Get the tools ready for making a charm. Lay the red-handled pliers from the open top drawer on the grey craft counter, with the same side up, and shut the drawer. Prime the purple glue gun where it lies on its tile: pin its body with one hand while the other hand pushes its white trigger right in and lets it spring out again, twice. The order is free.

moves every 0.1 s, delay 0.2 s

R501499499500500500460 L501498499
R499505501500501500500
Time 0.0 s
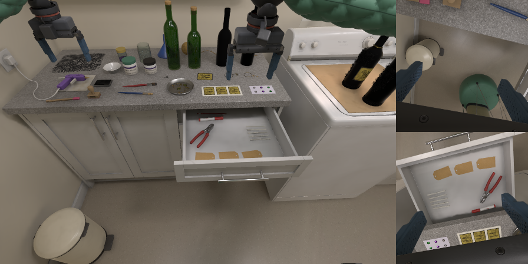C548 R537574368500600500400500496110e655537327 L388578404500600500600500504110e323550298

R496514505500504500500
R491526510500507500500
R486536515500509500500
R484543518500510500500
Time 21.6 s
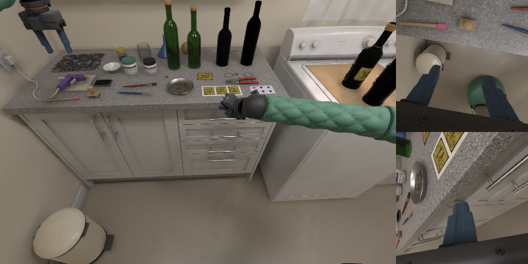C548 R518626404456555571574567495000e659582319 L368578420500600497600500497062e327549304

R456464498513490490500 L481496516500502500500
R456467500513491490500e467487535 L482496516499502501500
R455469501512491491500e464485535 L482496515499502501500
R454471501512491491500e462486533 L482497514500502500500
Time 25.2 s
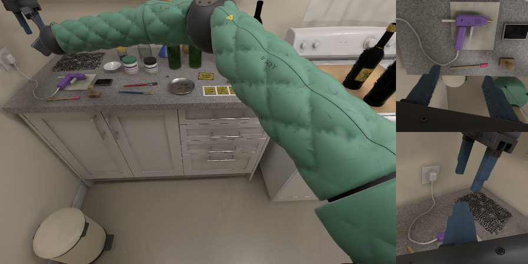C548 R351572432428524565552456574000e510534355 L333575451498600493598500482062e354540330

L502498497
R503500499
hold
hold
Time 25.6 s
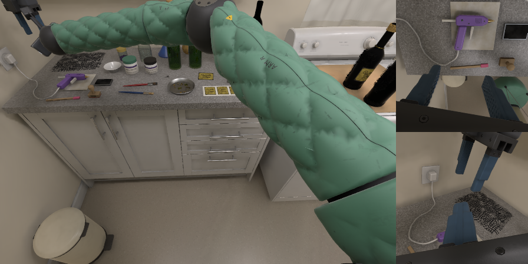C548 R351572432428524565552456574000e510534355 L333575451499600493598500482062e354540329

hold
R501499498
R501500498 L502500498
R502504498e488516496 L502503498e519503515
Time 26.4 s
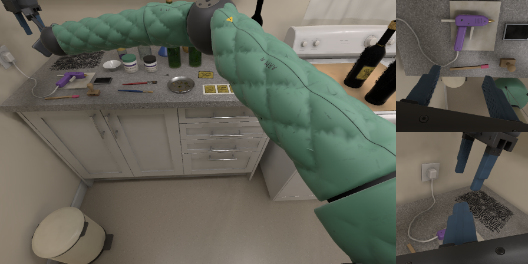C548 R351573433428524565552456574000e510535356 L333575451499600493598500482062e354540330

R501525498e488533496 L502524498e517526514
R502524498e488533496 L502523498e517526514
R502520498e489530496 L502520498e518525515
R502515498e488526496 L502515498e519521515
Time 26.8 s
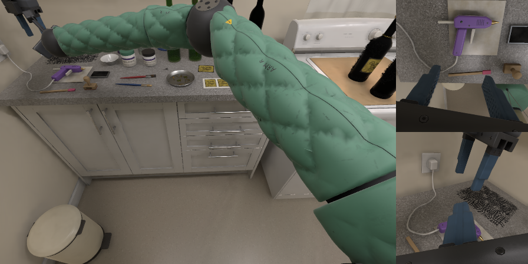C548 R351575432428524565552456574000e510536356 L333577451499600493598500482062e354540329

R502515498e488525496 L502515498e519519514
R502516499e488525495 L502515498e518520515
R502515499e488524495 L502515498e518520515
R501517499e488527496 L502517498e518521514
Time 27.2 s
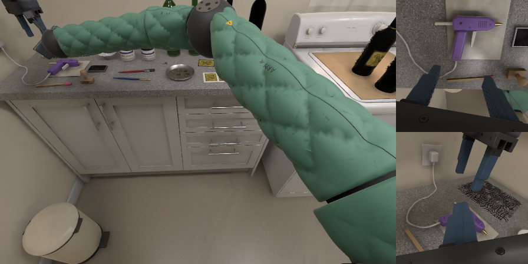C548 R351575432428524565552456574000e510536356 L333577451498600493598500482062e353541330

R501516499e488526496 L502515498e518520514
R502516498e488525496 L502515498e517520514
R502515498e489524496 L502515498e518520514
R502517498e488526496 L502516498e517521514
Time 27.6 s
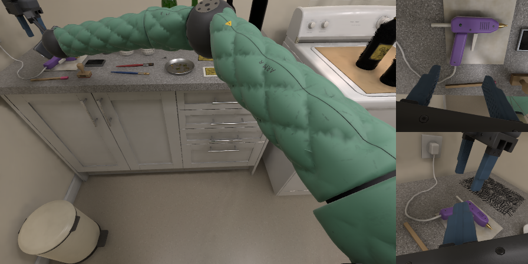C548 R351575433428524565552456574000e510535356 L333577451499600493598500482062e354540330

R501516499e488525496 L502515498e518520514
R501516499e488526496 L501515498e518520513
R501516499e489526496 L501516498e517521513
R502516498e489525496 L502515498e516521514
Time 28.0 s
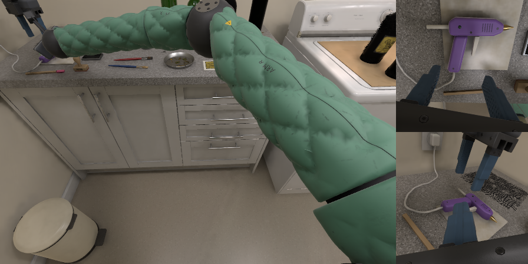C548 R351574433428524565552456574000e509536356 L333577451499600493598500482062e354540330

R502515498e489524496 L502514498e516520514
R502514498e489523496 L502513498e517518514
R501512499e489523496 L502512498e518517513
R501508499e489520495 L501507498e518516514
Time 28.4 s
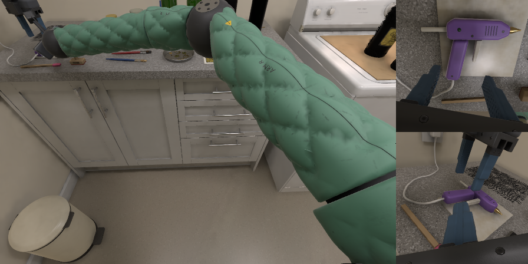C548 R351575433428524565552456574000e510536356 L333577451499600493598500482062e354541330

Re489514496 L501502498
R502499498
hold
hold
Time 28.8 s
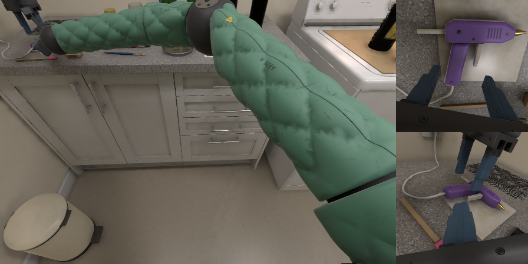C548 R351572433428524565552456574000e510535356 L333575452499600493598500482062e354539330

hold
L502508498
L502515498
L501518498
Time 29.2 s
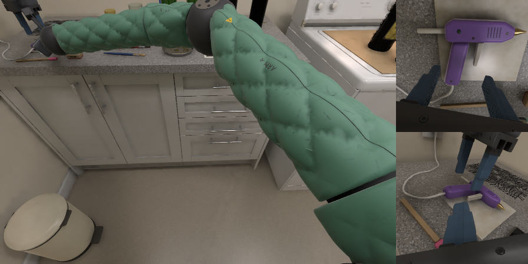C548 R351572433428524565552456574000e509535356 L333577451498600493598500482062e354540330

L502516498
L503515497
L502513497
L501507498
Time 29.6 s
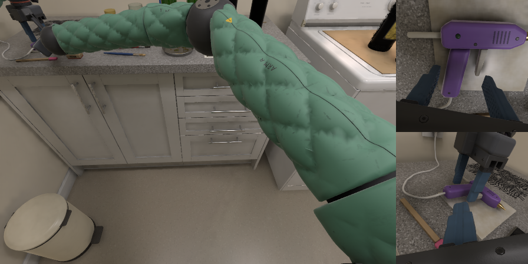C548 R351573433428524565552456574000e510535356 L333584451498600493598500482062e352545329

hold
hold
L501498498500500500481
hold
hold
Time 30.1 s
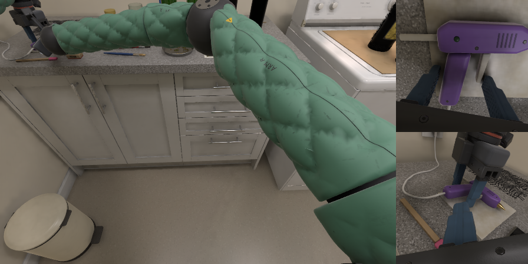C548 R351572433428524565552456574000e510535356 L332587451499600493598500482060e352546329

L502498498501500500497
hold
L504498497500497500500
L507498497500494500500
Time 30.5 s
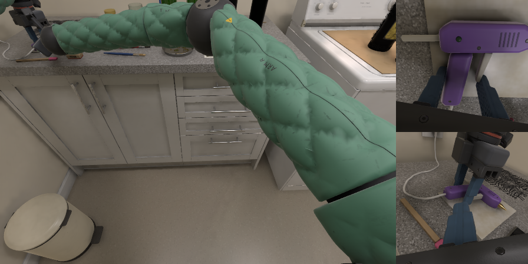C548 R351573433428524565552456574000e510535356 L332587451499600494598500482044e351546329

L511498496500490500500
L512498495500487500500e508501506
L514498494500486500500e507503507
L513497495500486500500e508506506
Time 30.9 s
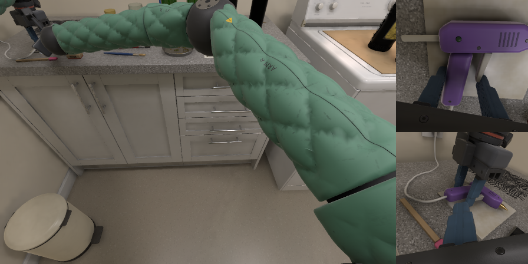C548 R351573433428524565552456574000e510535356 L335587450499600493600500493044e350546327

L514497496500486500500e509507509
L513498496500487500500e508505507
L512498496500489499500
L508497497500491499500
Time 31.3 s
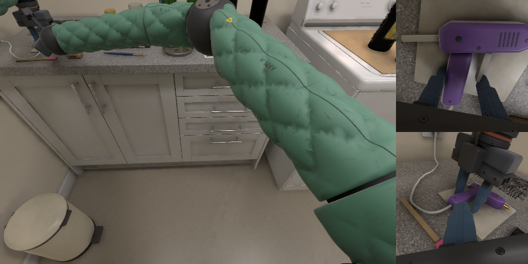C548 R351573433428524565552456574000e510535356 L341587449500600493599501514044e348547326

L505498497
hold
hold
hold
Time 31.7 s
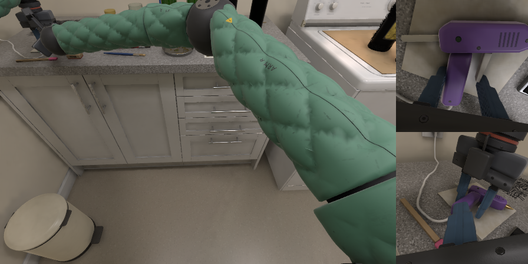C548 R351573433428524565552456574000e510535356 L343587448502600493597500524044e347548325

R494502501
R487506505
R485507509
R489504514
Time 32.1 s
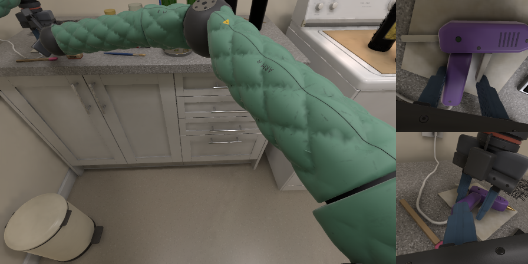C548 R348574434428524565551456574000e505537354 L343587448502600493597500524044e347548325

R493502515
R496503512e475531490
R500506507e484537494
R502509502e487530494
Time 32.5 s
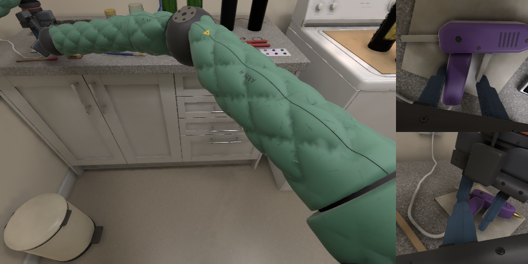C548 R343577441428524565552456574000e498542351 L343587448502600493597500524044e348548325

R502504499 L502497499
hold
hold
L501497499500500500492
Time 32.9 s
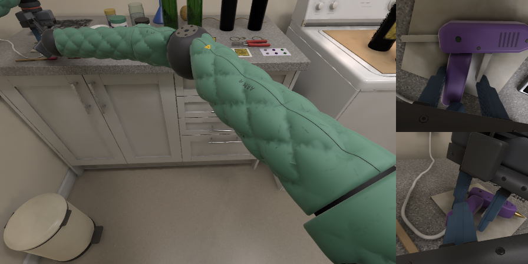C548 R343578442428524565552456573000e498548352 L343587448502600493597500524044e348548325

R502501498
hold
hold
L501497498501499500490
L500497498501499500490
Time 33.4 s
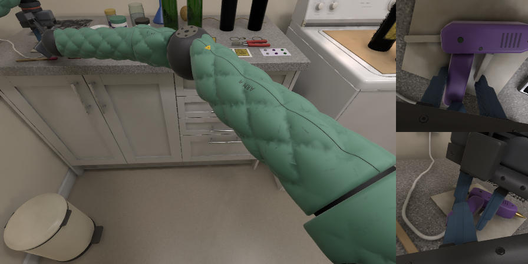C548 R343578442428524565552456573000e498548352 L343587448502600493597500524040e348548325

L499497498500500500490
L498497498
L499497498
L499497498
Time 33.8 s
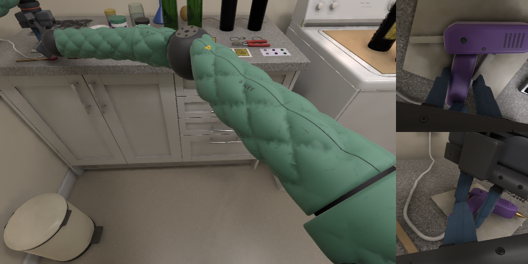C548 R343578442428524565552456573000e498548352 L343587448502600493597500524033e347548325

L499497498500499501490
hold
L500497498500500500500
hold
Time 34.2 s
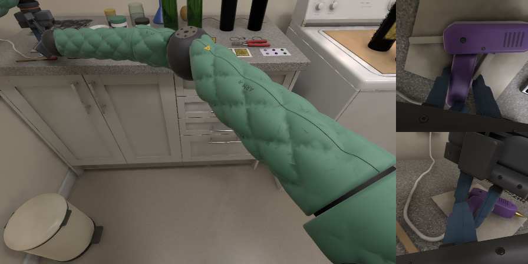C548 R343578442428523565552456573000e498548352 L342587448502600494597500525032e347548325

hold
L501497499500500501508
L502497499500500501510
R503502498 L504497500500500500507
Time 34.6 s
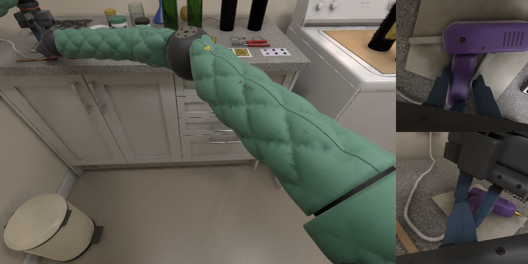C548 R343578442428523565552456573000e498548352 L342587448501600493597500524032e347548325

L505497500500500500511
L506497500
L506497500500500500511
hold
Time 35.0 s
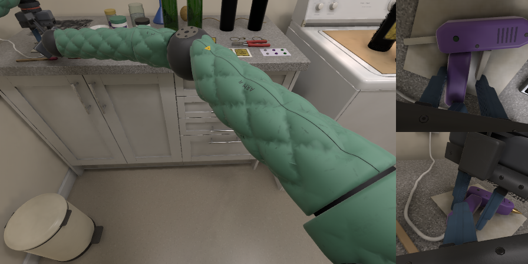C548 R343578442428523565552456573000e498549352 L343587448502600493597500524047e348548325

hold
hold
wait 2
L502497497
hold
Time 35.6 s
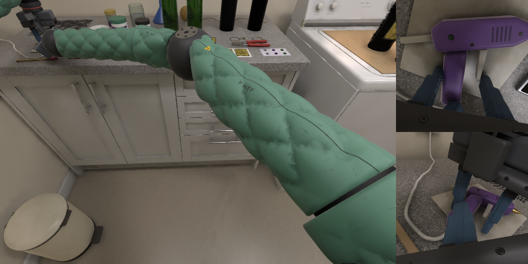C548 R343578442428523565552456573000e498549352 L344586449502600493597500524053e348548326

L502497498
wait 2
L501498499500500500493
L500498499500500500486
L500498498
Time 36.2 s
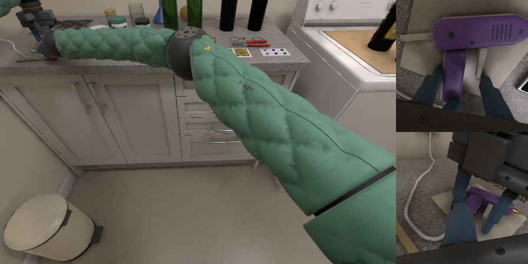C548 R343578442428523565552456573000e498549352 L344586448502600493597500524053e347548325

L499498498500500500480
L500498498
L500498498500500500490
L498498498500500500490
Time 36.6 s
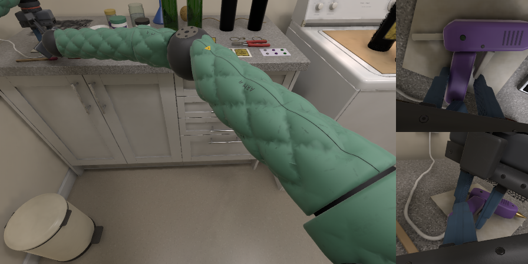C548 R343578442428523565552456573000e498549352 L343586448502600493597500524032e347548325

L498498498500500500490
L499498498500500500490
L500498498500500500490
L500498498
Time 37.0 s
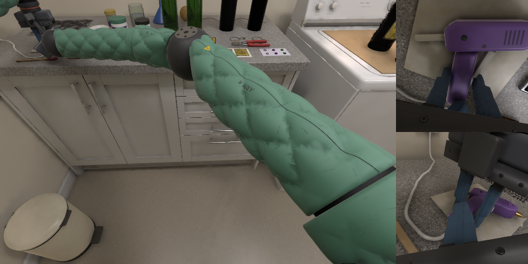C548 R343578442428523565552456573000e497549352 L342586448502600493597500524032e347548325

hold
hold
L500498498
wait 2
L501498498500499501509
L502498499500499501510
L503498499500500500506
L505498500
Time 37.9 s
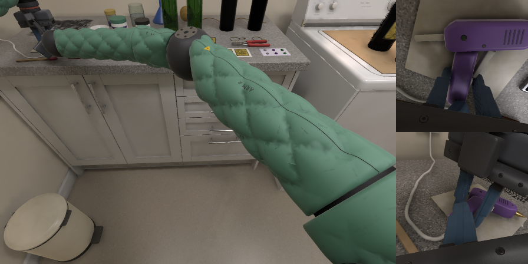C548 R343578442428523565552456573000e497549352 L342586448502600493597500525044e347548325

L506498500
R502502498 L506498500500500501511
L505498499
hold
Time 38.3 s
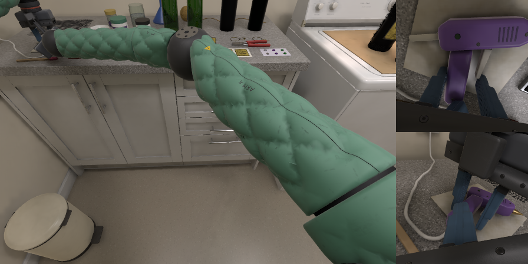C548 R343578442428523565552456573000e498549352 L343586448502600493597500524042e347548325

hold
R502502498 L502498499
hold
hold
L501498499500500500494
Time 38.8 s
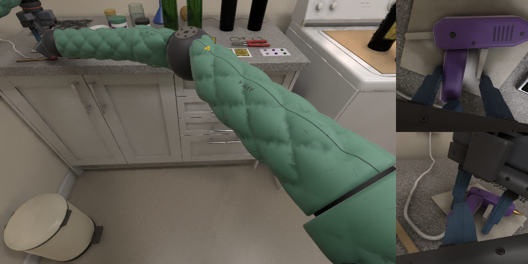C548 R343578442428523565552456573000e498549352 L344586448501600493597501524053e347548325

L500498499500500500489
L500498498
R502500496
R504494492
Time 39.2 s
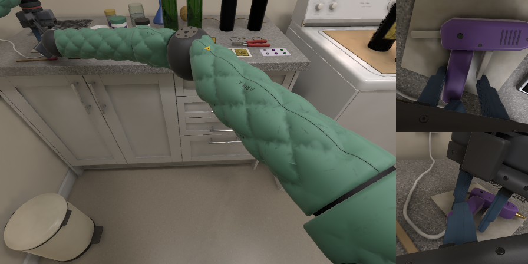C548 R343578442428523565552456573000e498549352 L343586448501600493597500524045e347548325

R507486486 L501498499500500500497
R517476480
R527472475
R533468472 L499498499501503500500
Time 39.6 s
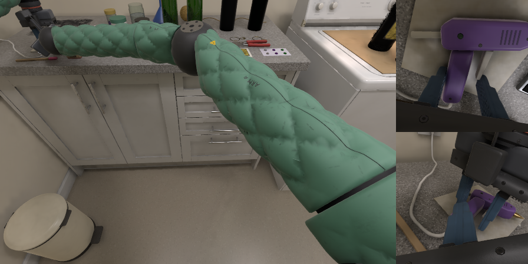C548 R346573437428524565552456573000e504544355 L344586448501600493597500524044e348548325

R533468469500500500540 L496498499501507500500
R530469468500500500540 L493498500500511500500
R527471468500499500540e527485506 L491498501500513500500e514498514
R522476474500499500540e520490504 L491498501500514500500
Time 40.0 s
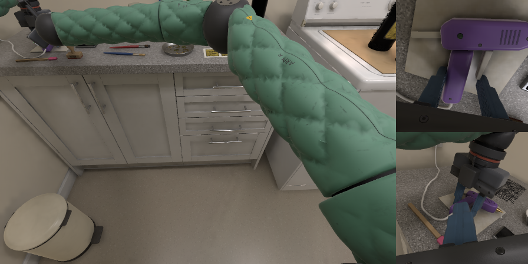C548 R361558423428524565552456573000e523533361 L341586449500600493599500512044e348548326

R517484482500500500540e511494502 L490498501500514500500
R508491491500500500540e501499500 L490498502500514500500
R503496496500500500540e494504500 L491498503500514500500
R501499499500500500540e492507500 L493498502501512500500
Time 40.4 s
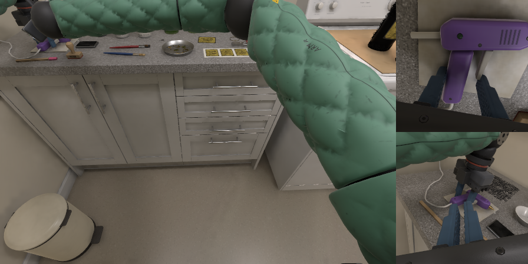C548 R366553417428524565552456573041e531528362 L336586450499600493600500491044e349546327

R501498499500500500540e494505499 L495498501501509500512
R501498499500500500540e493505499
R501498499500500500522e493506499 L501497499500501500500
Re493505499
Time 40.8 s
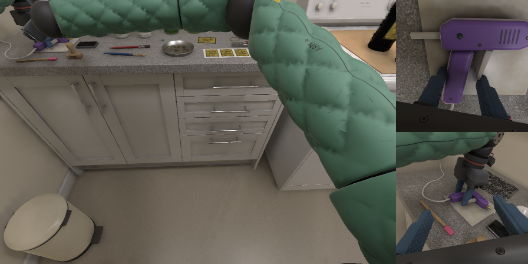C548 R366553417428524565552456573108e531528362 L334586451499600493598500480056e351545328

L502498498
hold
R502498498
hold
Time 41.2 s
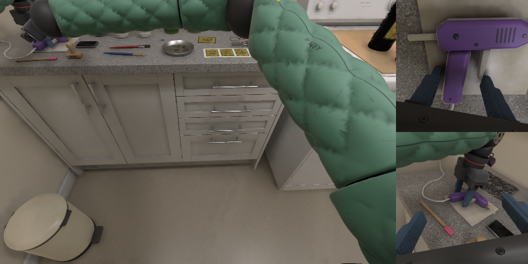C548 R366553417428524565552456573110e531528362 L334586451499600493598500480056e351545328

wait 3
R501498499
R501497499
hold
hold
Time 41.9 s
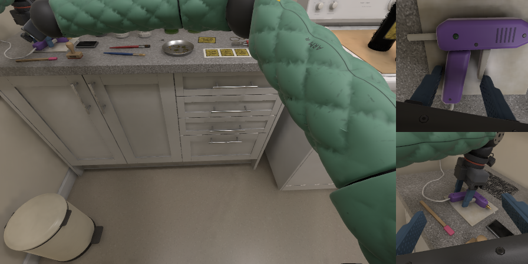C548 R366553417428524565552456573110e531527362 L334586451499600493598500480056e351545328

hold
L501487499
L502476499
L503466498
L503462496500500500540
